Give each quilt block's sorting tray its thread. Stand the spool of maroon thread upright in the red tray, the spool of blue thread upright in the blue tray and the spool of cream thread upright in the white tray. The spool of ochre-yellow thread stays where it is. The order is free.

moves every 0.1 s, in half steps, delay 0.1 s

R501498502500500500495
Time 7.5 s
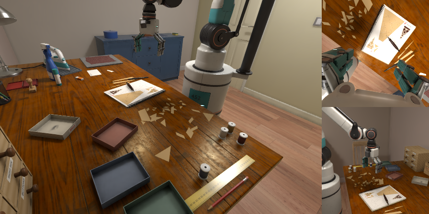C533 R485551462500600500411500546120e580425484

R508500494
R517502484500498500489
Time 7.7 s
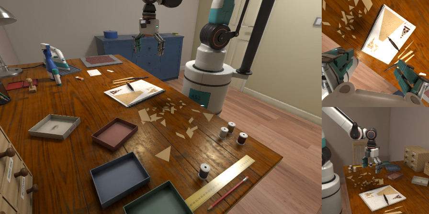C533 R485551461500600500411500546114e580425484

R533504468500496500500
R551508451500492500495
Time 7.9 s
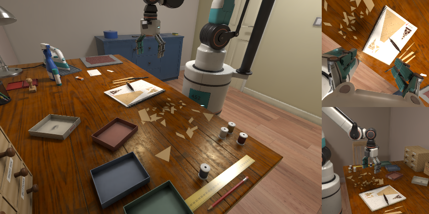C533 R489552457500600501410500544108e582425485

R563510438498486499500
R570512429498482499495
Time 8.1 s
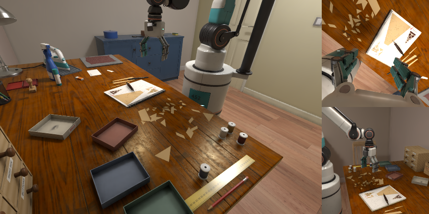C533 R495554450500600501408500540103e584426487

R573514426498478499500
R573514424498476499495
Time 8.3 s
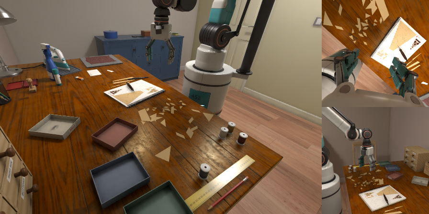C533 R503555442500600501405499532097e585426490

R573514424498476499500
R573512426498476499494
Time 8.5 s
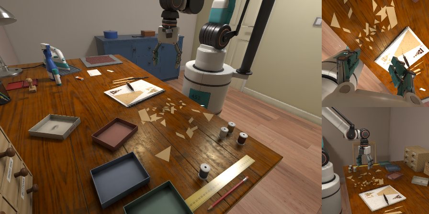C533 R511557433499600501403499523092e584426491

R573512426497476497500
R573514426497476497495
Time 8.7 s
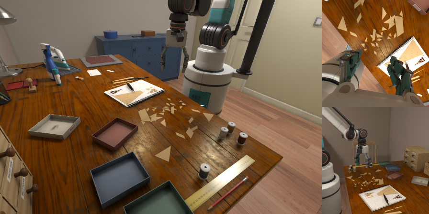C533 R519559425499600501401499514085e581426492

R573514424499476498500
R573514424499476498495
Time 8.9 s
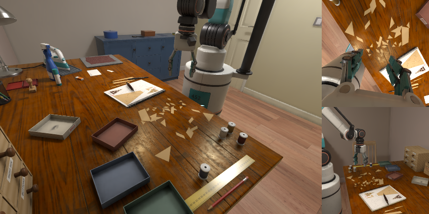C533 R528561416499600501400499505080e577425489

R571514423497478497500
R571512425497478497495
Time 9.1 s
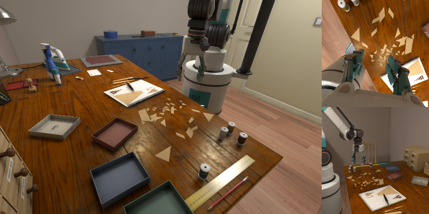C533 R536562407499600501400499496074e574425484

R573514426499476498500
R573516424499476498495
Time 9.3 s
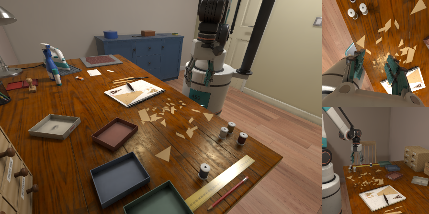C533 R544564399499600501401499487069e571425478

R571516423499476498500
R571518425499476498495
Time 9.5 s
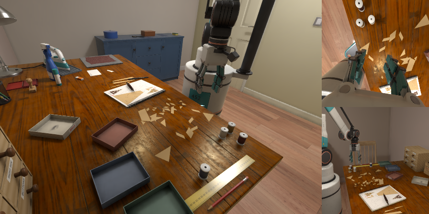C533 R552566390499600501402499478063e570426470

R571520425499476498500
R568524427499476498495
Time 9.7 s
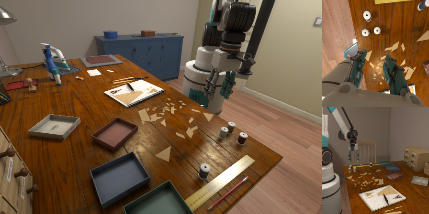C533 R560569382499600501405499469058e570427462

R568528427499476498500
R568532427499478498500
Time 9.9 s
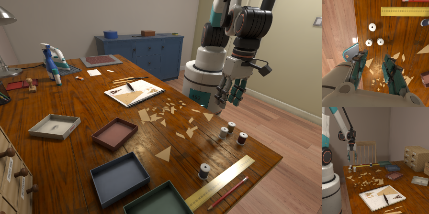C533 R567572373499600501408500461052e572429452

R561538435499482498500
R552546445498486499500
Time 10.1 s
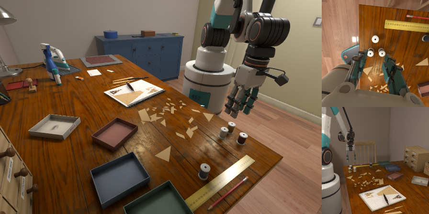C533 R575577366499600501411500454052e574433443

R534544462498490499500
R518534482
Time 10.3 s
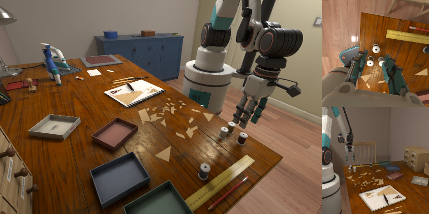C533 R579582361499600501413499451052e575436435

R506520495499498498500
hold
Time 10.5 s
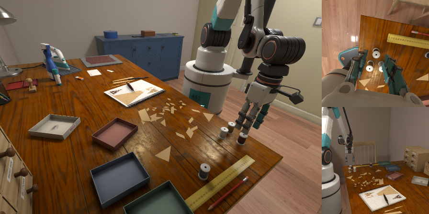C533 R580585360500600500413500450052e576438432

hold
hold
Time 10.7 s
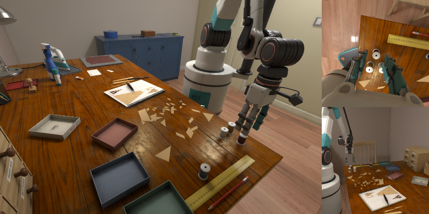C533 R580585360500600500413500450052e576438432

R500498500
R500502500
R498512501
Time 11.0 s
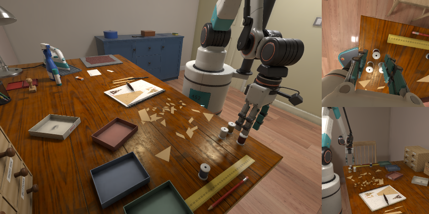C533 R580586360500600500413500450052e576438432

R497526503
R498540501
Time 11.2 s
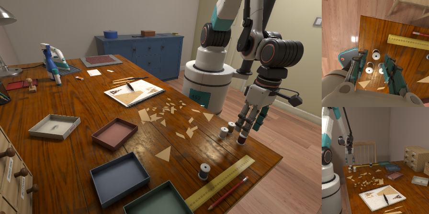C533 R580588360500600500413500450052e576440429

R498544501500500500495
R498534501
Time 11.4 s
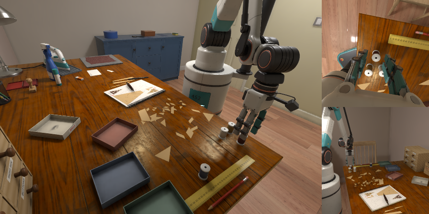C533 R579593360500600500413500450052e576443424

R499520502500500500489
R499510502
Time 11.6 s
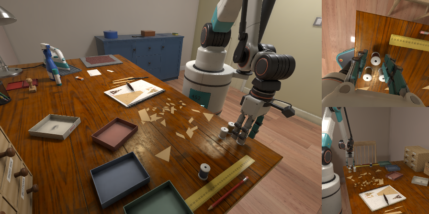C533 R579597360500600500413500450046e576445422

R499502502500500500480
hold
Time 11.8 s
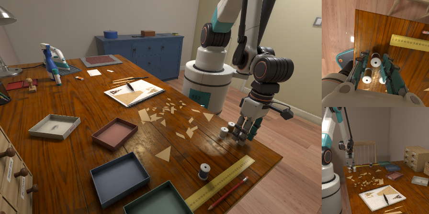C533 R579598360500600500413500450038e576445421

hold
hold
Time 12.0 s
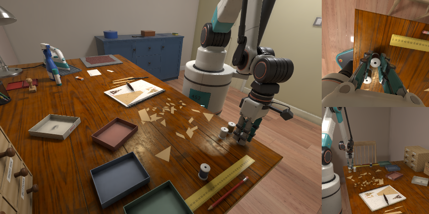C533 R579598360500600500413500450024e576445421

hold
R499496502500500500494
R499494504
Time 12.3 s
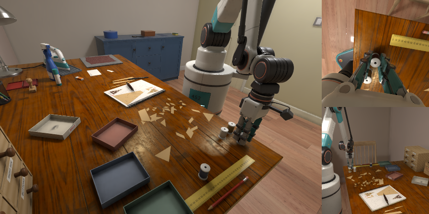C533 R579598360500600500413500450024e576445421

hold
hold
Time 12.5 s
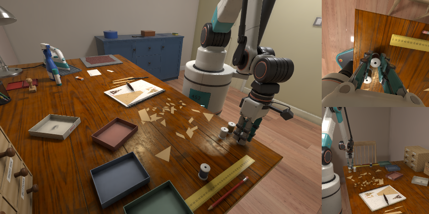C533 R579598360500600500413500450024e576445421

R499494502
R499480502
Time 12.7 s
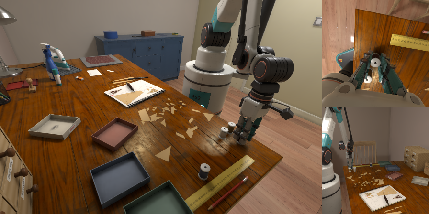C533 R579597360500600500413500450024e576445421

R497464503
R488442505
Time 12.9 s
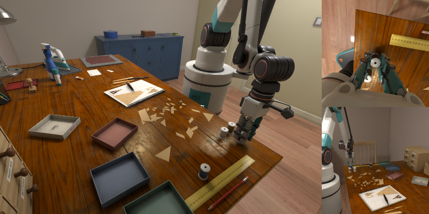C533 R579595360500600500413500450024e576442425

R474426505
R444430504
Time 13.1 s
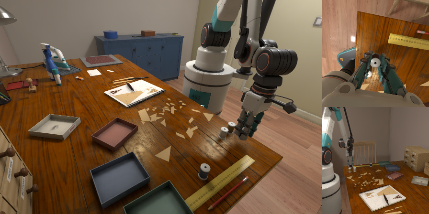C533 R578588360500600501414500450024e574438432

R417446506
R400468507
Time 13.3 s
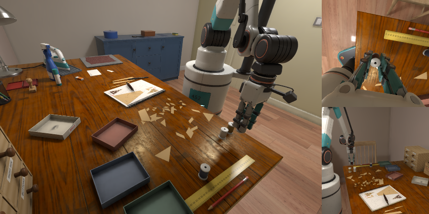C533 R570581360500600500414501450024e571435438

R393486507
R389494506
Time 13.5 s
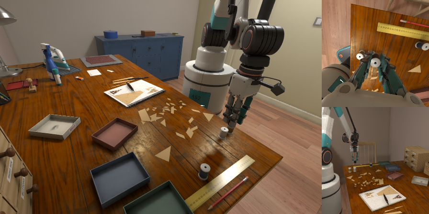C533 R559578361501600500414501450024e567435439

R389496506
R389498506
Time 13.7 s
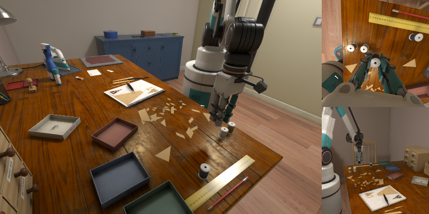C533 R547578362501600500414501450024e562435439

R391498507
R391498509
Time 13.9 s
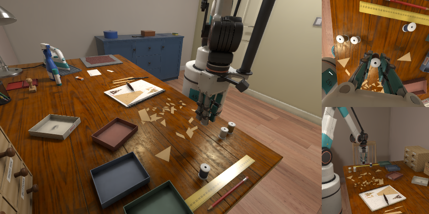C533 R535578362501600500413501450024e558436439

R391498509
R389498506
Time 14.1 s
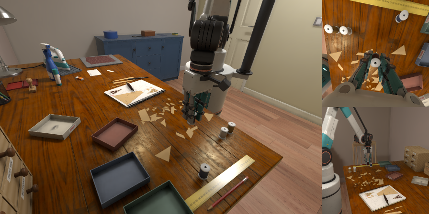C533 R523578363501600500413501450024e553437438

R389500506
R389500506
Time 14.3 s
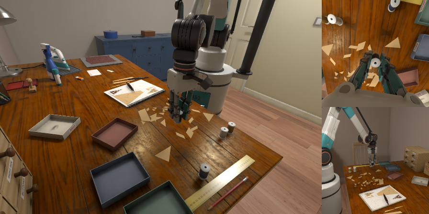C533 R511578363501600500413501450024e548438438

R389498508
R391500507
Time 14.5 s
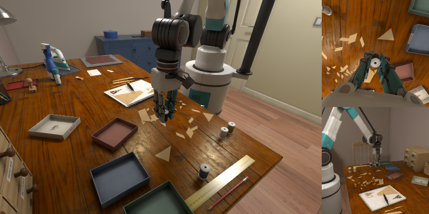C533 R498578364501600500414501450024e543440437

R391504507
R391508507
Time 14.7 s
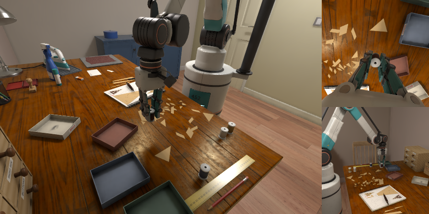C533 R486578365501600500413501450024e537443436

R396514506
R407526505
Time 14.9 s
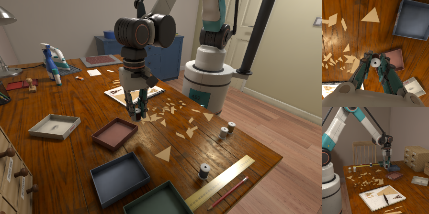C533 R474579365501600500413501450024e531447435

R423536506
R453538504
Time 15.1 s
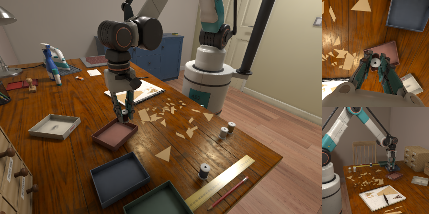C533 R464583366501600500413501450024e525451433

R480530502
R496516501
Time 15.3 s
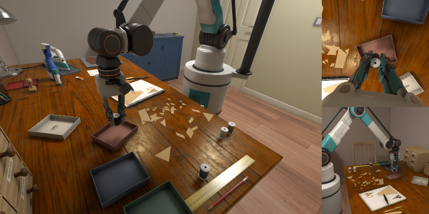C533 R460588366501600500413501450024e523454431

hold
hold
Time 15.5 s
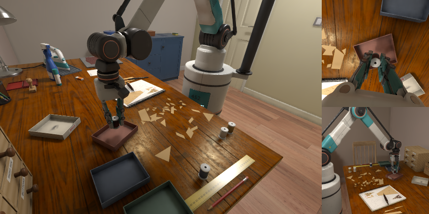C533 R460589366500600500413500450024e523454431

hold
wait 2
R502496499
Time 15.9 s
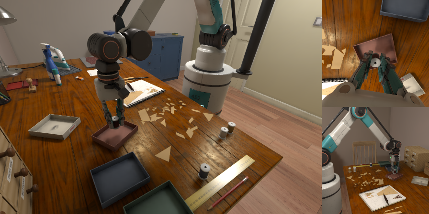C533 R460589366500600500413500450024e523454431

hold
hold
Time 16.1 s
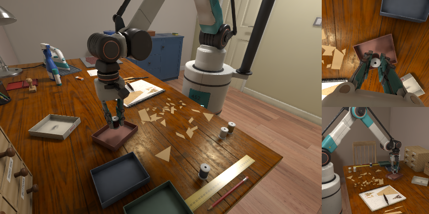C533 R460589366500600500413500450024e523454431

hold
R501508502
R501518502
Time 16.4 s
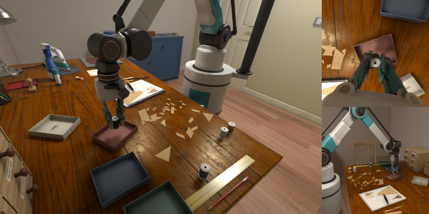C533 R460589366500600500413500450024e522455430

R502524501
R502526501
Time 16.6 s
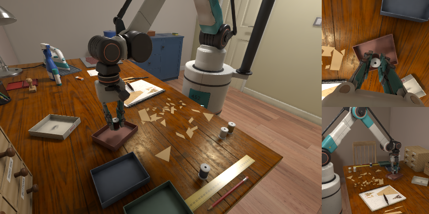C533 R460592366500600500413500450024e521456429

R502520501
R501514502
